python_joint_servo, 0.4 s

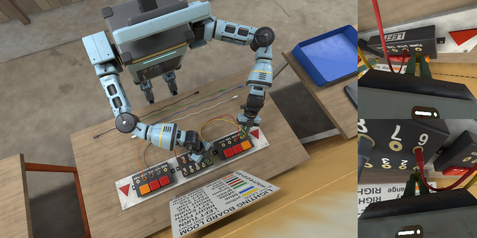R joints 95 7 -83 64 52 -54 35, 681 44 944, 57 31 -76, -49 87 -1, 11. L joints 116 55 -116 92 85 -28 11, 627 293 943, 57 -33 -75, 51 86 1, 11. Torso joints 460. Base. Camera 689 -137 1885, -30 13 -95, 40 91 0
right.servo_j([1.665, 0.115, -1.446, 1.116, 0.909, -0.938, 0.611])
right.gripper.move(0.011)
left.servo_j([2.028, 0.954, -2.026, 1.611, 1.484, -0.494, 0.187])
left.gripper.move(0.011)
torso.move(0.460)
base.move(0.000, 0.000, 0.000)

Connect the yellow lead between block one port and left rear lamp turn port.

right.servo_j([1.634, 0.101, -1.452, 1.076, 0.893, -0.904, 0.599])
right.gripper.move(0.000)
left.servo_j([1.983, 0.936, -2.026, 1.579, 1.471, -0.458, 0.185])
left.gripper.move(0.000)
